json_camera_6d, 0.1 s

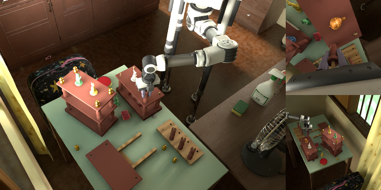R 19 -2 1353, -6 61 79, 94 -24 25, 24. Base. Camera 1276, 5 -61 -79
{"arm": {"position": [0.019, -0.002, 1.353], "rotation": [-0.341, -0.754, 0.562, 0.938, -0.236, 0.252], "gripper": 0.024}, "base": [0.000, 0.000, 0.000]}

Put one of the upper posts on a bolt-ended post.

{"arm": {"position": [0.018, 0.002, 1.358], "rotation": [-0.341, -0.755, 0.561, 0.938, -0.236, 0.252], "gripper": 0.000}, "base": [0.000, 0.000, 0.000]}
